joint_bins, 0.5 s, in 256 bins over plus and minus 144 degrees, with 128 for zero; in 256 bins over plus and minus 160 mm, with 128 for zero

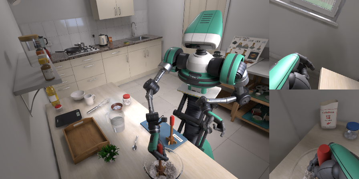R joints 63 8 -61 58 56 -42 56, 635 109 154, -9 68 -73, 99 1 -12, 0, tips 14 54 120, 22 45 123, 5 38 119, -11 43 55, -22 42 51. L joints -30 14 -33 138 -72 -97 147, 296 239 141, 79 22 -57, 27 -96 -1, 38, tips 15 -10 124, 15 -83 125, 6 -43 74, -10 -40 66, -21 -39 60. Torso joints 291. Base. Camera 1071 366 855, -62 -61 -49, -67 74 -8

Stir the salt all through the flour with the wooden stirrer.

129 124 125 127 115 128 146 0 129 131 126 128 126 127 128 127 127 128 128 128 128 128 128 128 128 128 128 128 128 128 100 128 128 128 128 128 128 128 128 128 128 128 128 128 128 128 128 128 128 128
